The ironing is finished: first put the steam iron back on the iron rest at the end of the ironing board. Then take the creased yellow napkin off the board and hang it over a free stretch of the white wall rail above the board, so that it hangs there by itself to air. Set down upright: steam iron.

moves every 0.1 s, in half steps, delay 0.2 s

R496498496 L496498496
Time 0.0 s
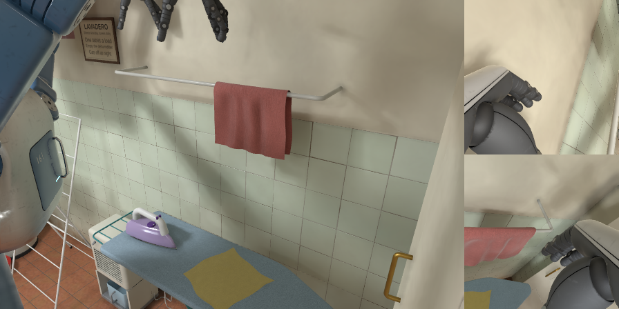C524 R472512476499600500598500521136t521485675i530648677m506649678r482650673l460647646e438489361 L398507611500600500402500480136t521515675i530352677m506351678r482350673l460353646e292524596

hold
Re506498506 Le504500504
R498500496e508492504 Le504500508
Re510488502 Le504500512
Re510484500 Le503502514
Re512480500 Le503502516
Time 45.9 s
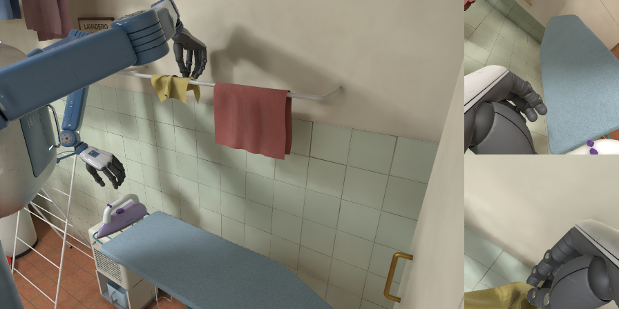C524 R453556582500600500555499583000t523553677i533572679m505573679r482570673l461573655e443512443 L351684574522596517409514539070t521479677i530388678m506388678r482387672l461384655e331527612

Rt499488500i499517500m501513499r501515500l500516500
Rt499485501i499519501m500516500r500518500l500515499
Ri500514500m500511500r500511500l501508499
Rt500495500i500504499m500506500r500506500l500506500
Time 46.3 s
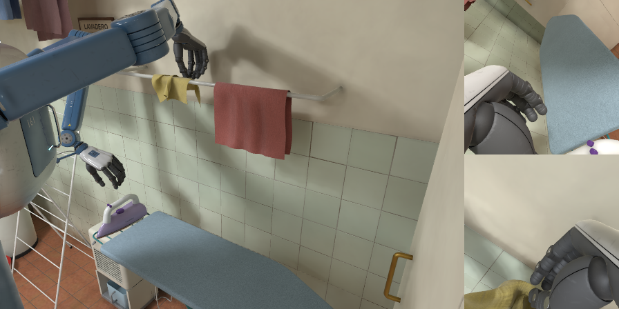C524 R453556582500600500555499583014t521549675i530584678m506584677r483583673l461588656e443512443 L351684574522596517409514539070t521479677i530388678m506388678r482387672l461384655e331527612

Rt500499500r500502500
Rl500502500
hold
R496494496t500501500
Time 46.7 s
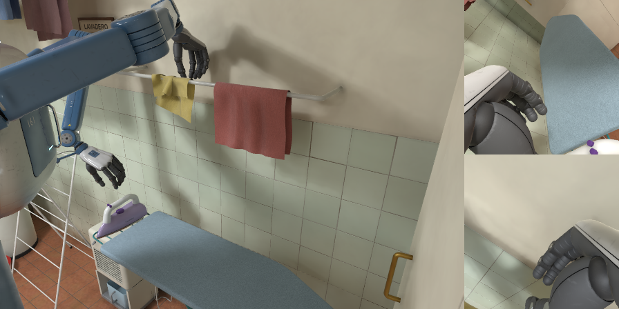C524 R453556582500600500555499583031t521540676i530592678m506593678r482593673l461596655e443512443 L351684574522596517409514539070t521479677i530388678m506388678r482387672l461384655e331527612

R498486494
R498472490502498498500e488480504
R501452486506498496500e484450489
R503428480508500494500e481434481
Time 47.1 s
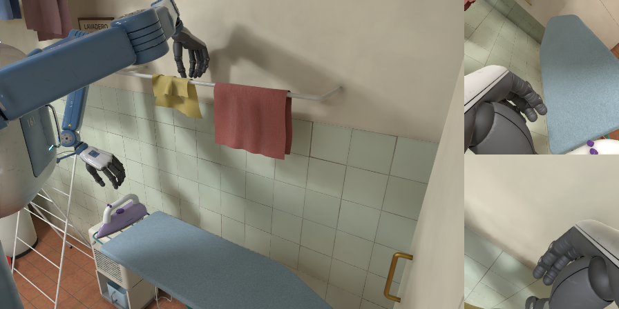C524 R453555581500600501555499583030t521541676i530592678m506593678r482593673l461596655e443511443 L351684574522596517409514539070t521479677i530388678m506388678r482387672l461384655e331527612

R501408470510500492500e487440473
R496400460512500492500e493444464
R482410441510500494500e494432446
R471426423506500496500e499432432
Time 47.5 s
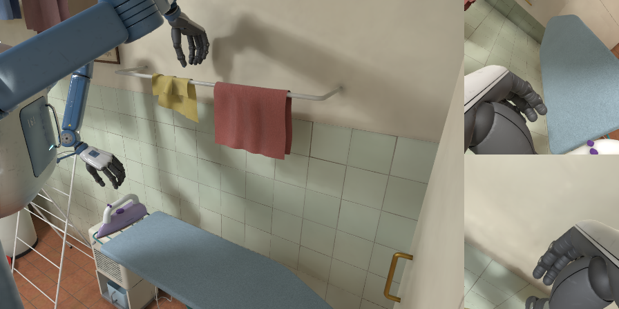C524 R454539578505600507554491584030t521541676i530592678m506593678r482593673l461596655e442498436 L351684574522596517409514539070t521479677i530388678m506388678r482387672l461384655e331527612

R458446410e507450428
R450464404e511464430
R450476408e503464434
R455478416e485450437
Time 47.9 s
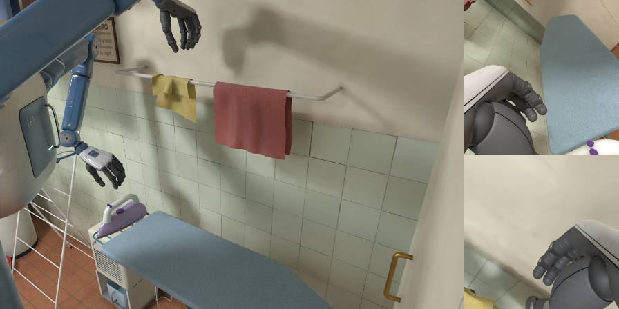C524 R448525562509599512554485583030t521541676i530592678m506593678r482593673l461596655e442483419 L351684573522596517409514539070t521479677i530388678m506388678r482387672l461384655e331527612

R461482430e482458451
R468486447e493478468
R477492465e501494484
R489494478e502500496
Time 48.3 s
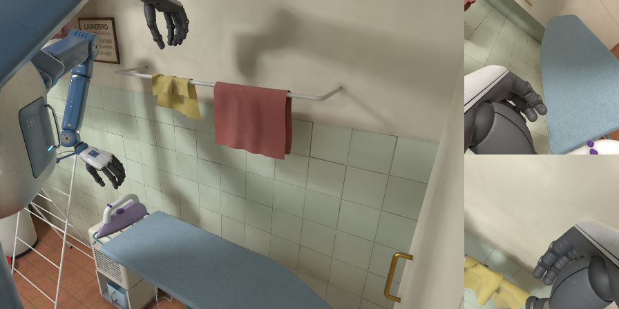C524 R438520544509599512554485583030t521541676i530592678m506593678r482593673l461596655e441471400 L351684573522596517409514539070t521479677i530388678m506388678r482387672l461384655e331527612

Re502504506
hold
R498500496
hold
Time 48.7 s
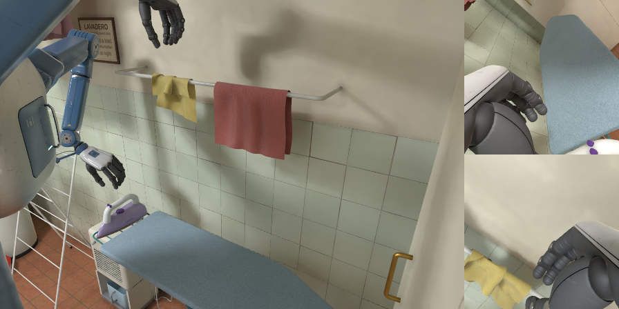C524 R437520542508599511554486583030t521541676i530592678m506593678r482593673l461596655e441470398 L351684574522596517409514539070t521479677i530388678m506388678r482387672l461384655e331527612

hold
hold
R494496494
hold
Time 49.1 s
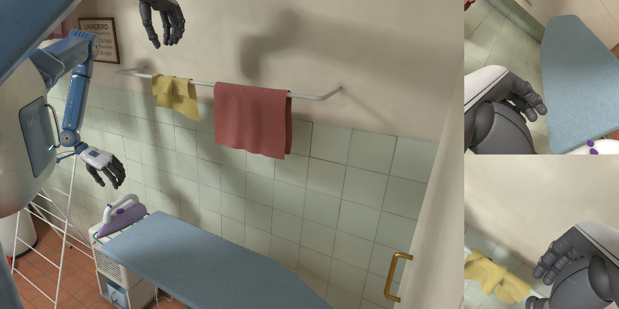C524 R437520542508599511554487583030t521541676i530592678m506593678r482593673l461596655e441470398 L351684574522596517409514539070t521479677i530388678m506388678r482387672l461384655e331527612

hold
hold
hold
hold
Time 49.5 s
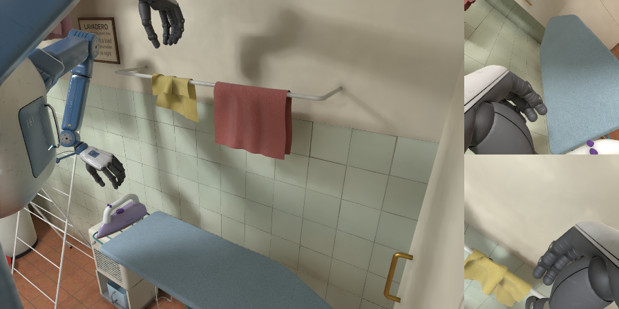C524 R437520542508599511554487583030t521541676i530592678m506593678r482593673l461596655e441470398 L351684574522596517409514539070t521479677i530388678m506388678r482387672l461384655e331527612

hold
hold
hold
hold
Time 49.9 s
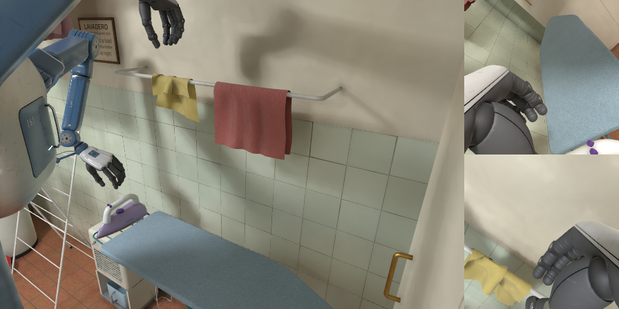C524 R437520542508599511554487583030t521541676i530592678m506593678r482593673l461596655e441470398 L351684574522596517409514539070t521479677i530388678m506388678r482387672l461384655e331527612

hold
hold
hold
hold
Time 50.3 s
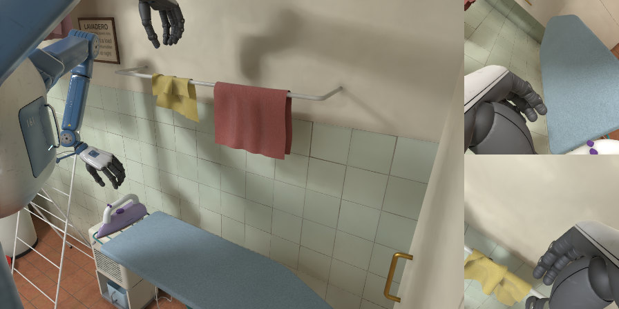C524 R437520542508599511554487583030t521541676i530592678m506593678r482593673l461596655e441470398 L351684574522596517409514539070t521479677i530388678m506388678r482387672l461384655e331527612

done
